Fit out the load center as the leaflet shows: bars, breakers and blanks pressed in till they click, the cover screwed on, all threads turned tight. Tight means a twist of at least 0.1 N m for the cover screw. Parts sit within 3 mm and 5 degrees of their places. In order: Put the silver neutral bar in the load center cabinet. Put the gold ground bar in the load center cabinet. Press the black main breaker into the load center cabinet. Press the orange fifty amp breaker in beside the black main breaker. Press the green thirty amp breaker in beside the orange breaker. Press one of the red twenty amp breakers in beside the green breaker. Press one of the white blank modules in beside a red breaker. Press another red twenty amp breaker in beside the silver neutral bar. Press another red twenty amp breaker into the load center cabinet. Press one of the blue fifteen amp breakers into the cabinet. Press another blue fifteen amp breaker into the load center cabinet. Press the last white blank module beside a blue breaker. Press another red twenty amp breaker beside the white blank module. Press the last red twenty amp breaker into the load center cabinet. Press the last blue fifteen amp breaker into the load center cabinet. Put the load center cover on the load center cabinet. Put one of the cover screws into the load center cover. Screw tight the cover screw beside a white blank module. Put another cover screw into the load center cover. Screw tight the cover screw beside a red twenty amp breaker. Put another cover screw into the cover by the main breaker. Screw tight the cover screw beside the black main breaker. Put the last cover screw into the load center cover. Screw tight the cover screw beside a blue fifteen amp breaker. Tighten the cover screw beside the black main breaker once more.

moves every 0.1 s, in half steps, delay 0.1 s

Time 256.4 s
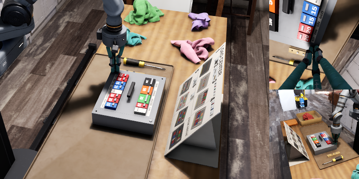C541 R486729549500600500427500432009e451608544

R498504500500600500500
R498504500500614500500
R498504500502616500500
R498504500502618500500
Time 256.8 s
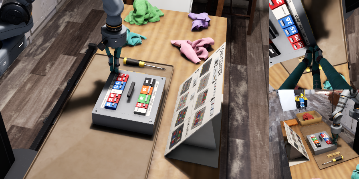C541 R486729549500600500400500504009e450609545

R498504500500618502500
R498504500500618502500
R498504500502616500500
R498504500502616500500e489510506
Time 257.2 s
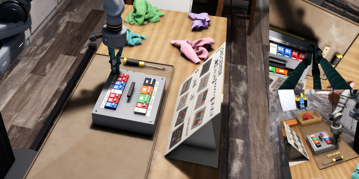C541 R486729549500600499430500572009e449610546

R498504500500618500500
R498504500500618500500
R498504498500616500500
R498504498500616500500
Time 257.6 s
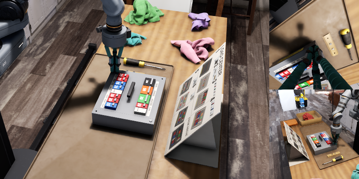C541 R486729549500600500510500600009e447611547

R498504498500618500500
R498504498500618500500
R498504498500618500500
R498504498502618500500
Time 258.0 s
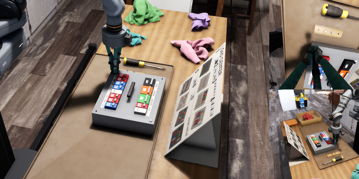C541 R486729549500600500588500547009e445613548

R498504498500616500500e487516506
R498504498500618500500
R498504498500618500500
R498504498500616500500
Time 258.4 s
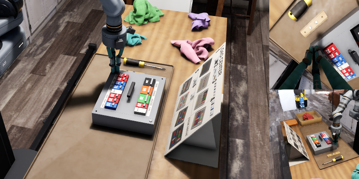C541 R486729549500600500596500473009e443615549

R498504498500616500500
R498504498500618500500
R498504498500610502500
R498504498500570502500
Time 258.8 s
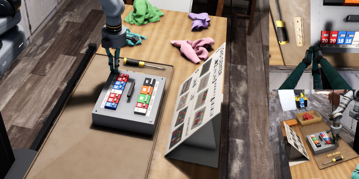C541 R486729549500600500534500406009e441617549

R498504498500526500500
hold
hold
R500500500500500500500
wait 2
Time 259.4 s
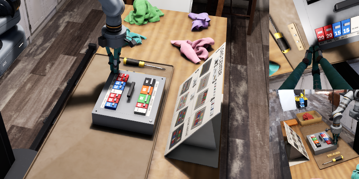C541 R486729549501600500523500403009e441617550

hold
R498502500500450502510
R498504498498400502506
R498502498498382500500
R502500500500382500500
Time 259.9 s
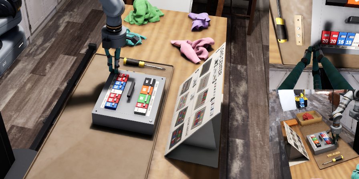C541 R486729549500600499565500424015e442616549

R500500502500380500500
R500500500500380500500
R500500498500380502500
R500500498500382502500
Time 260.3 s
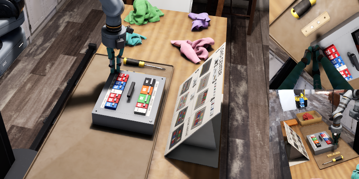C541 R486729549500600499599500514016e445614548

R502498500500382500500e504496497
R500498500500382500500
R498500502500382500500
R500500500500380502500
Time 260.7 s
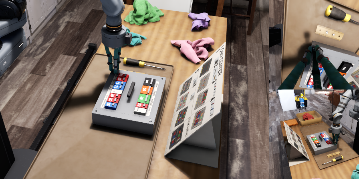C541 R486729549500600499560500580015e445613548

R502500500500380502500
R500500500500382500500
R500500500500382500500
R500500500500382500500
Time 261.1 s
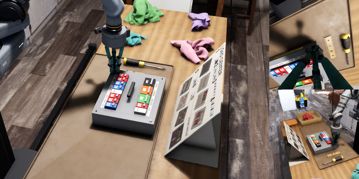C541 R486729549500600499464501593015e448610546

R500500500500380502500
R502500500500380502500e505498495
R500500500500380502500
R498500500500382500500
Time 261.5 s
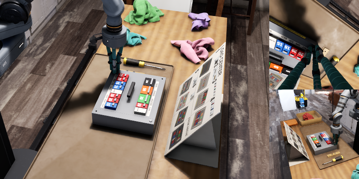C541 R486729549500600500408500540015e449609545

R500500498500382500500
R502500498500380500500
R502500500500382500500
R498500502500382500500
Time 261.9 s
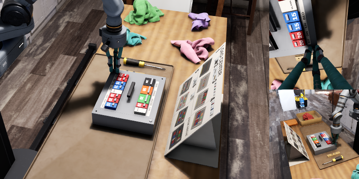C541 R486729549500600500411500454015e451608544

R498500502500380500500
R500500500500388500500
R500502498500432502500
hold
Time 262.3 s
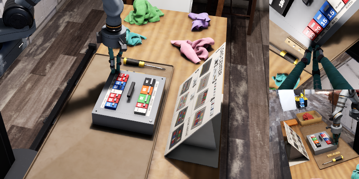C541 R486729549500600500474500404015e452607542

R500500502500496500500
hold
R500500500500500500492
hold
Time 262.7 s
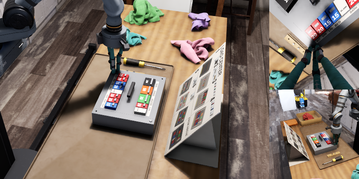C541 R486729549500600500478500402015e452607542

R500498500
hold
hold
R498498500500500500497
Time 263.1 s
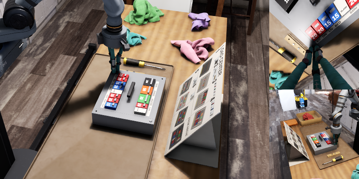C541 R486729549500600500478500402010e452607542

R498498500500508500497
R498498500500550500497e494502511
R498498500500596500500
R498498500500616500500
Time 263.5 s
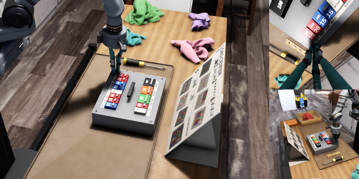C541 R486729549500600500445500416009e451608543

R498498500500620500500
R498498500500620500500
R498498500500620500500
R498498500500620500500
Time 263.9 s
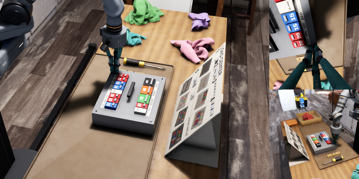C541 R486729549500600500400500491009e450609545

R498498500500618500500
R498498500500620500500
R498498500500620500500
R498498500500618500500e487508508
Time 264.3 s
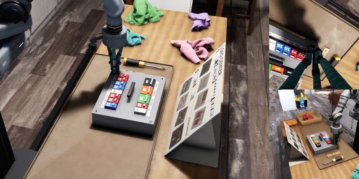C541 R486729549500600500423500564009e449610546

R498498500500618500500
R498498500500620498500
R498498500500620498500
R498498500502618500500
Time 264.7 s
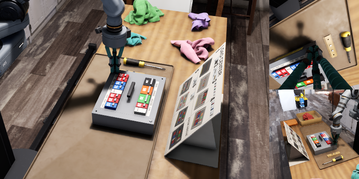C541 R486729549500600499502501600009e447611547

R498498500502620500500
R498498500500620500500
R498498500500618500500
R498498500500620500500
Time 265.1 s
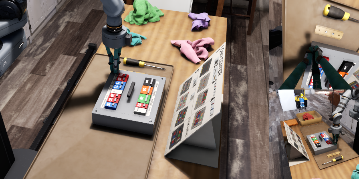C541 R486729549500600500579500561009e446613548

R498498500500620500500e487508506
R498498500500620500500
R498498500500618500500
R498498500500618500500
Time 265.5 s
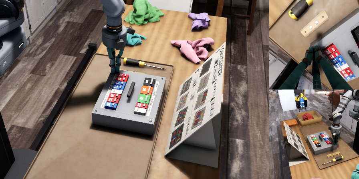C541 R486729549500600500594500465009e444615549

R498498500500620500500
R498498500500620500500
R498498500500610500500
R498498500500568500500
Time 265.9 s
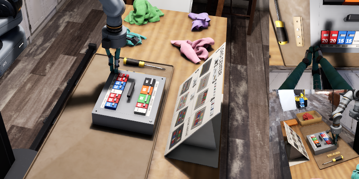C541 R486729549500600500534500406009e442616549

R498498500500526500500
hold
hold
R498498500500448500506e498498500
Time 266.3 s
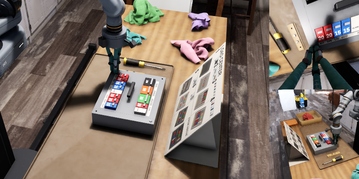C541 R486729549500600500522500402009e442617549

R498498500500398500500
R498498500500380500500
R502500500500380500500
R502500500500380500500
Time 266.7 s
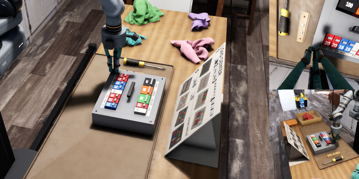C541 R486729549500600500586500449016e443615549

R500500500500380500500
R500500500500380500500
R502500500500380500500
R502498500500382500500e504496497
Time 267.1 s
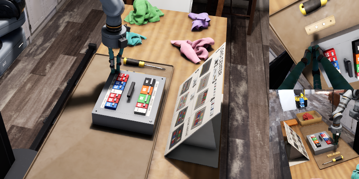C541 R486729549500600500597500526016e445613548

R500500500500382500500
R498500500500382500500
R500500500500380502500
R502500500500380500500
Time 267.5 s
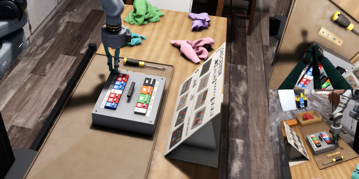C541 R486729549500600500530500595016e446612547

R500500500500380500500
R498500500500380500500
R500500500500382502500
R500500500500382502500
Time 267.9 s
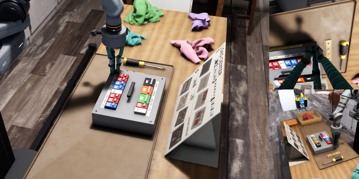C541 R486729549500600500444500583016e448610546

R502500500500382500500e504498497
R500500500500382500500
R498500500500382500500
R500502500500380500500
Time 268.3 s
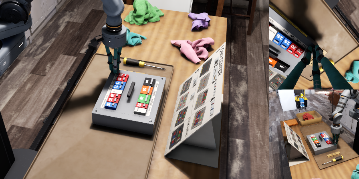C541 R486729549500600500402500520016e449609545

R502502500500380500500
R500500500500380500500
R500500500500380500500
R500500500500380500500
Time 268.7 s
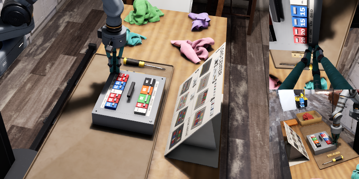C541 R486729549500600500431500427016e451608543

R500500500500388500500
R500500500500432500500
R500500500500476500500
hold
